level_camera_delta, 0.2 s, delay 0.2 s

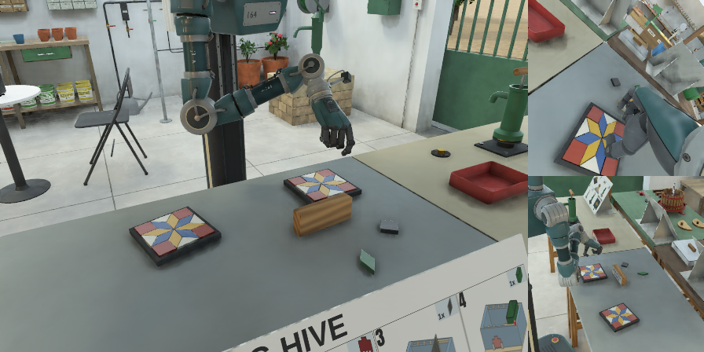R 180 394 929, 0 100 -1, 45 -1 -89, 35, tips 15 12 112, 15 81 113, 6 44 74, -10 40 66, -21 39 60. Base. Camera 1312, -1 45 89, 100 3 0

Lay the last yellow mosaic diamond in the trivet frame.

done
